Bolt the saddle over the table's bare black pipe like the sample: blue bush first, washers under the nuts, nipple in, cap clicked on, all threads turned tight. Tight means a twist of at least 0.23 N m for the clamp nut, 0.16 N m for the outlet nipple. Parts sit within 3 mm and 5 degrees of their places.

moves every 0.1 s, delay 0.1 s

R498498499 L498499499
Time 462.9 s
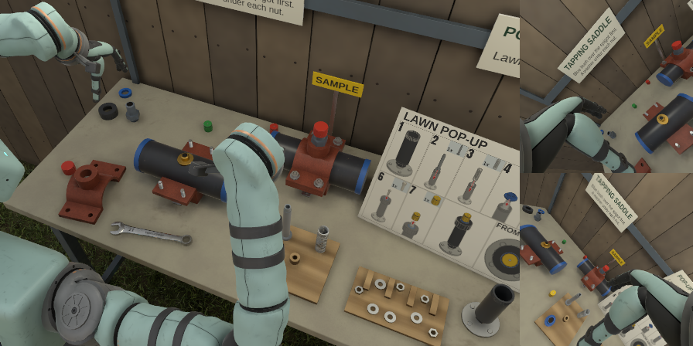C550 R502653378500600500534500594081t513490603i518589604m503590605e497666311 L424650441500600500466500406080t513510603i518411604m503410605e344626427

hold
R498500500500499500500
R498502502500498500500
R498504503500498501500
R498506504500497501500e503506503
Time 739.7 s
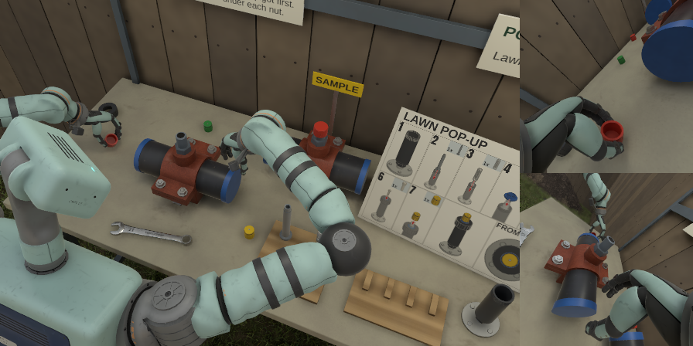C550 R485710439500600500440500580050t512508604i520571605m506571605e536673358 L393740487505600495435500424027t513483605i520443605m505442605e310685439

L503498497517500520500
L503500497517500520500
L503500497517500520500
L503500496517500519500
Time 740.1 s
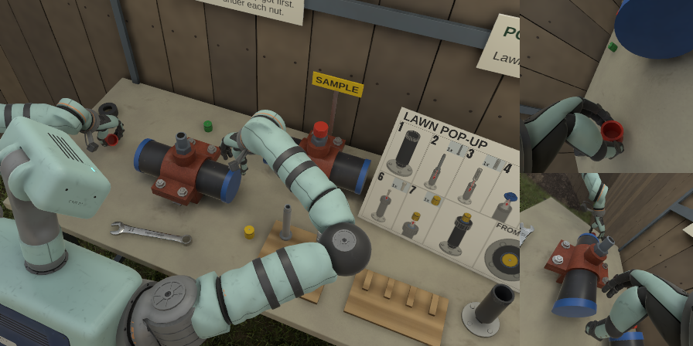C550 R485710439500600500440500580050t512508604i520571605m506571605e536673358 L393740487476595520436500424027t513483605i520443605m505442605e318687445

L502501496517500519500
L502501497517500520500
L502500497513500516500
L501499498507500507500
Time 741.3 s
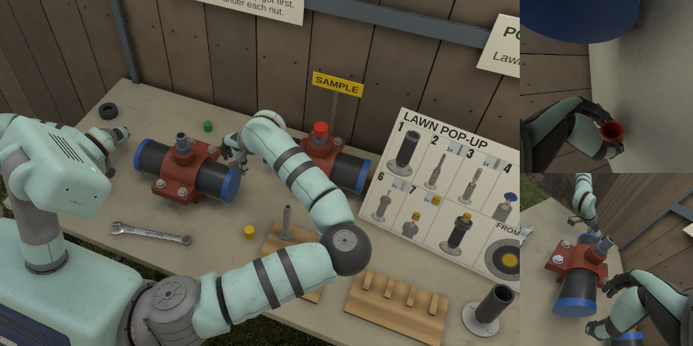C550 R485710439500600500440500580050t512508604i520571605m506571605e536673358 L394743487448575542436499423027t513483605i520443605m505442605e328693451

hold
hold
hold
hold
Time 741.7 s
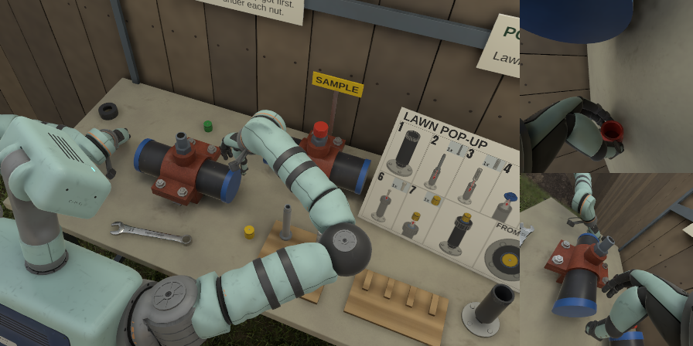C550 R485710439500600500440500580050t512508604i520571605m506571605e536673358 L394744487449575542436499423027t513483605i520443605m505442605e328694451

hold
Lt501489498i499505499m500505499
Lt500501500i500501500m500501500
Li500499500m500499500
Lt500501500i500498500m500498500
Lt500501500i500498500m500497500
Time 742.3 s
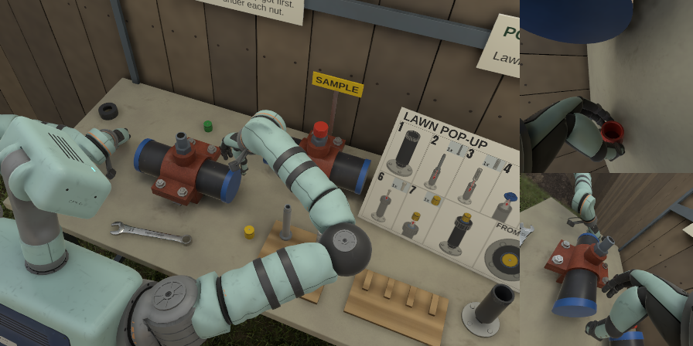C550 R485710439500600500440500580050t512508604i520571605m506571605e536673358 L394744487449575542436499423031t513485605i520442605m505441605e328694451

Lt500502500i500497500m500497500
Lt500507500i500491500m500492500
Lt500509500i500487500m500489500
Lt500507500
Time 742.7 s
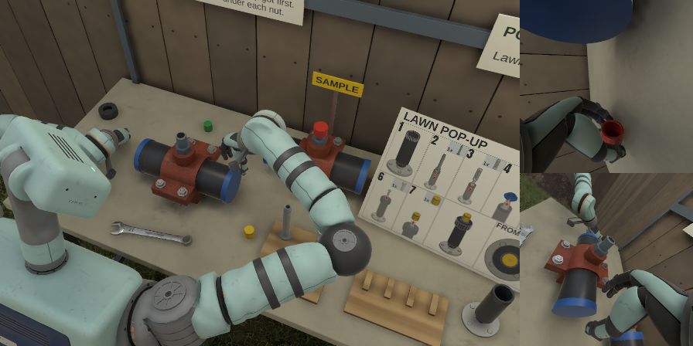C550 R485710439500600500440500580050t512508604i520571605m506571605e536673358 L394744487449575542436499423042t513489605i521435606m506434606e328694451

hold
hold
hold
L499498500497500496500
L497497501491500489500
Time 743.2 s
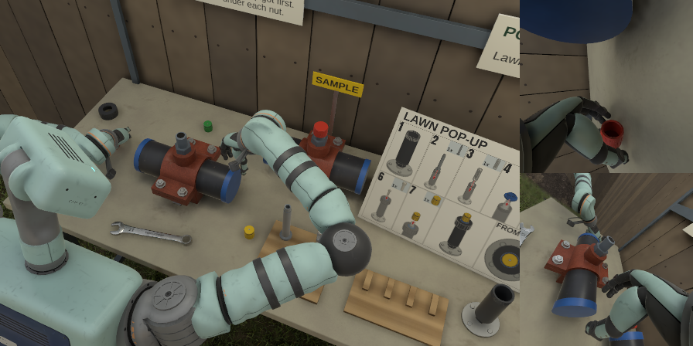C550 R485710439500600500440500580050t512508604i520571605m506571605e536673358 L394744487449575542436499423054t513495605i521427605m506428605e327694450

L496496502486500484500
L496496502484500482500
L497497502483500480500
L497497502483500480500
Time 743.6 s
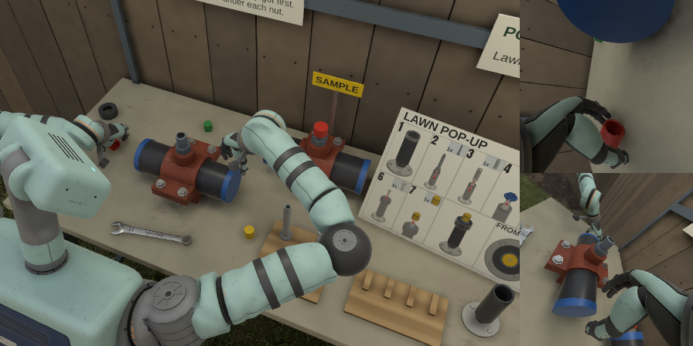C550 R485710439500600500440500580050t512508604i520571605m506571605e536673358 L393744487470592524436499423054t513495605i521427605m506428605e317689445

L497497501483499480500
L497498501483499480500
L497499502484500480500
L497499502484500480500
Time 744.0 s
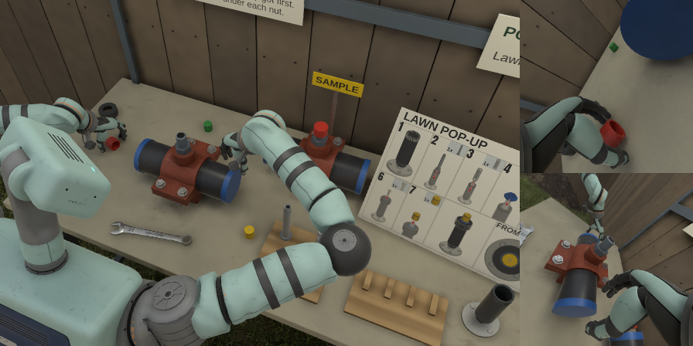C550 R485710439500600500440500580050t512508604i520571605m506571605e536673358 L393744487499600499436499423054t513495605i521427605m506428605e310687440

L497499501483500480500
L497499501483500480500
L497500502484500481500
L497500502484500481500
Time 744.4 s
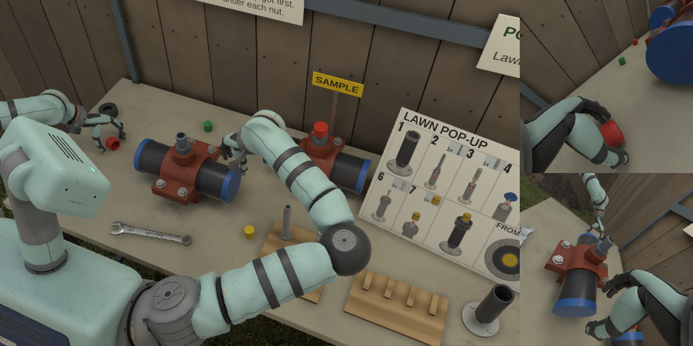C550 R485710439500600500440500580050t512508604i520571605m506571605e536673358 L393744488529592475436499423054t513495605i521427605m506428605e307690437

L497500501483500480500
L498501500483500480500
L499500500487500485500
L500499499494500492500
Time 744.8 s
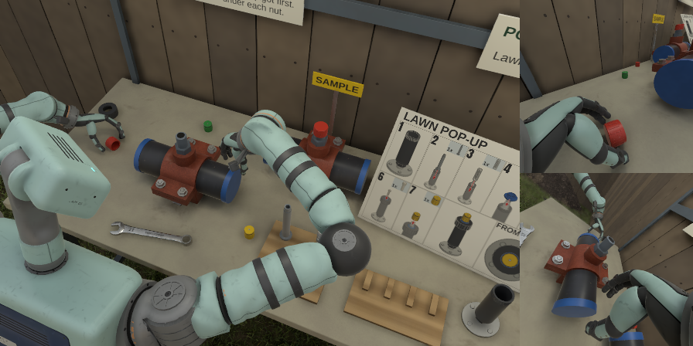C550 R485710439500600500440500580050t512508604i520571605m506571605e536673358 L392744488553572455436499423054t513495605i521427605m506428605e306700436

hold
hold
hold
hold
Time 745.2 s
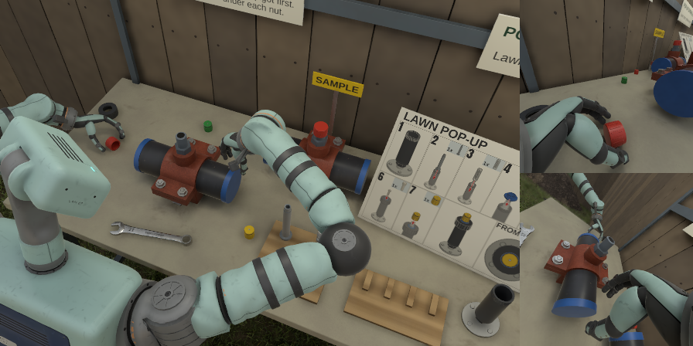C550 R485710439500600500440500580050t512508604i520571605m506571605e536673358 L392744488556568453436500423054t513495605i521427605m506428605e306701436

Lt500498500i499502500m500503500
Lt500496500i499505500m500505500
Lm500505500
Lt500496500i500505500m500505500
Lt500496500i500505500m500505500
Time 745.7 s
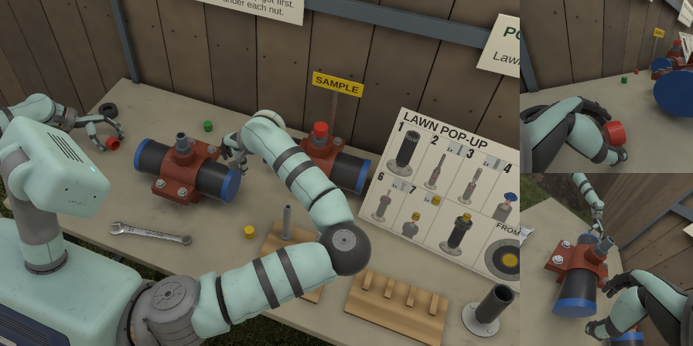C550 R485710439500600500440500580050t512508604i520571605m506571605e536673358 L392744488556568453436500423045t513491605i520432606m505433605e306701436

Lt500496500i500505500m500505500
Lt500496500i500505500m500505500
Lt500496500i500505500m500505500
Lt500496500i500506500m500505500
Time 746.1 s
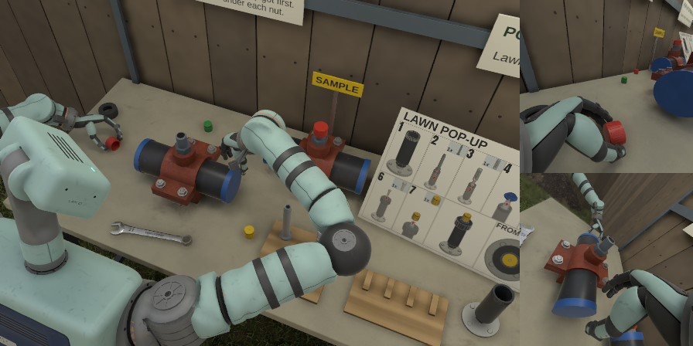C550 R485710439500600500440500580050t512508604i520571605m506571605e536673358 L392744488556568453436500423034t513486605i520439606m505439605e306701436

Lt500495500i500506500m500505500
Lt500500499i500506500m500506500
Lt500495499i500502499m500502499
Lt501487498i500504499m500504498
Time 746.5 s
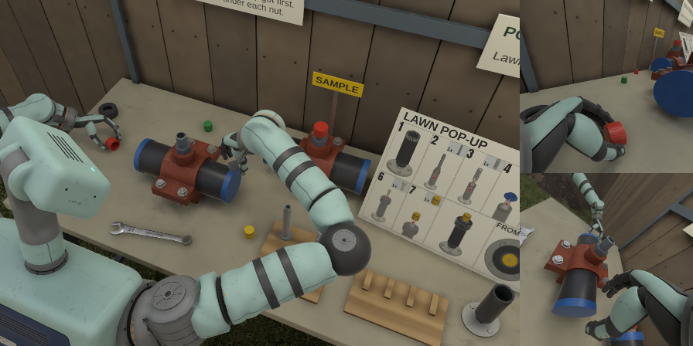C550 R485710439500600500440500580050t512508604i520571605m506571605e536673358 L392744488556568453436500423030t513486604i520443606m506444606e306701436

Lt502478496i499507498m500506497
Lt502479495i499509497m499508496
L500496499t501479495i499511497m499510496
L500494499
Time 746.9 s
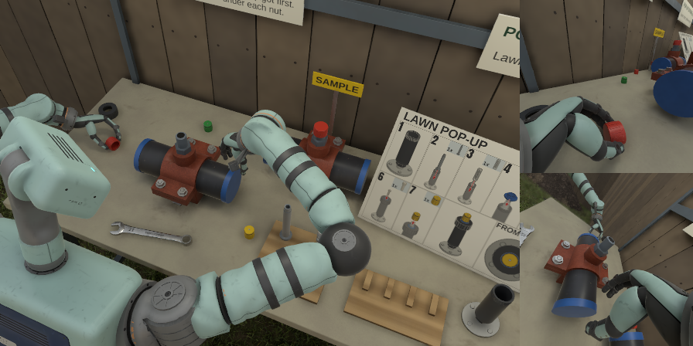C550 R485710439500600500440500580050t512508604i520571605m506571605e536673358 L392744488556568453436500423027t513483605i520442605m505443605e306700436

L500490499i498511497m500510497
L500485498t502480495
L500475498
L500465499
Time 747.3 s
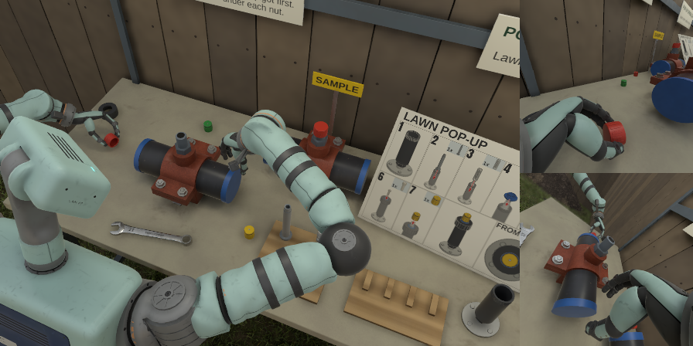C550 R485710439500600500440500580050t512508604i520571605m506571605e536673358 L392737488556568453436500423027t513483605i520443605m505443605e305697436

L500456499
L500450499
L500448499
L501447498
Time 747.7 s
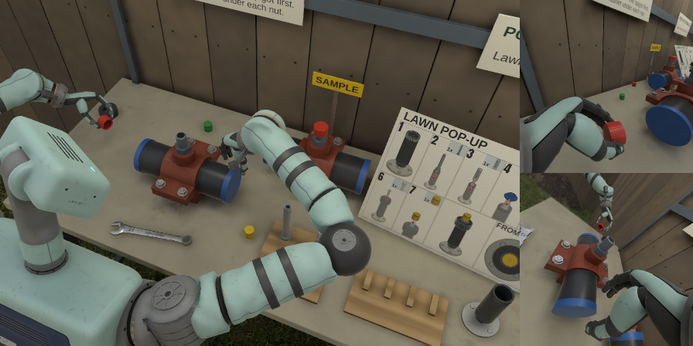C550 R485710439500600500440500580050t512508604i520571605m506571605e536673358 L392720488556568453436500423027t513483605i520443605m505443605e305690435

L504447497500500500500
L507449494
L514455490503501502500
L522464486507502504500
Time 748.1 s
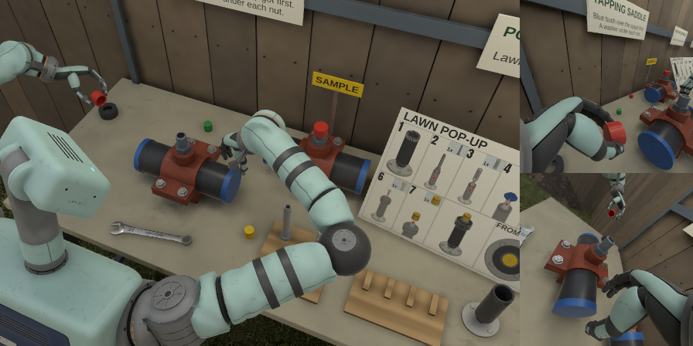C550 R485710439500600500440500580050t512508604i520571605m506571605e536673358 L396696486555570454436500424027t513483605i520443605m505443605e307680436

L529474482513505508500e517487512
L533482478519507512500
L536489475523508514500
L538494474524509515500
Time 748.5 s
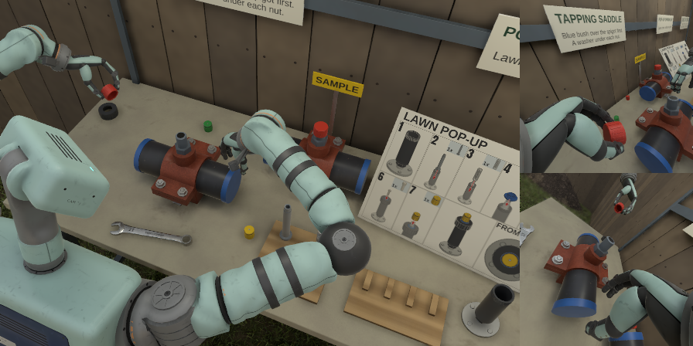C550 R485710439500600500440500580050t512508604i520571605m506571605e536672358 L409689478537588470428507431027t513483605i520443605m505443605e314675441

L539496474524509516500
L538497474524508516500
L538498474524508515500
L538498474524509515500
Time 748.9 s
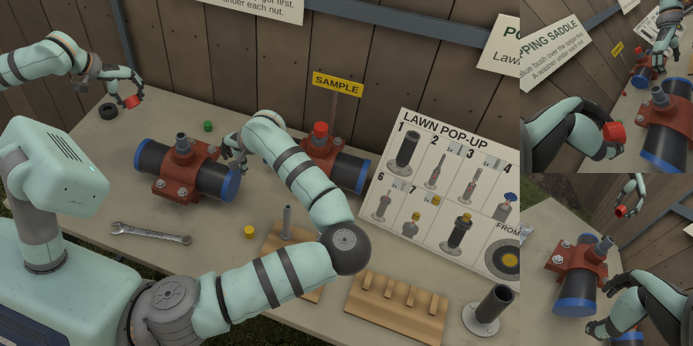C550 R485710439500600500440500580050t512508604i520571605m506571605e536672358 L424688470514599497419510442027t513483605i520443605m505443605e326671447

L537499473524509515500
L537500473524509515500
L536500474523508515500
L533502476522508514500
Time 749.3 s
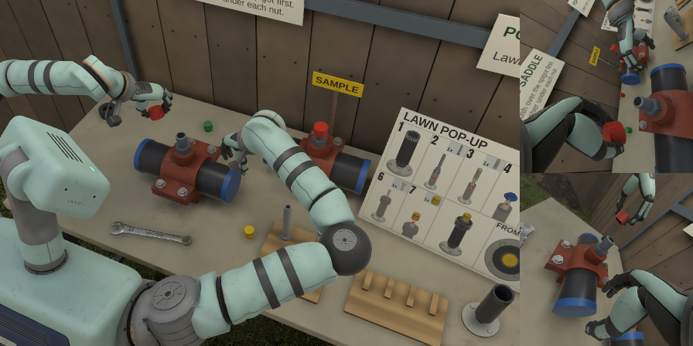C550 R485710439500600500440500580050t512508604i520571605m506571605e536672358 L442689459490593536409507459027t513483605i520443605m505443605e354661452

L528504479519507512500
L523506483516506510500
L514509489513505508500
L506511494510504506500
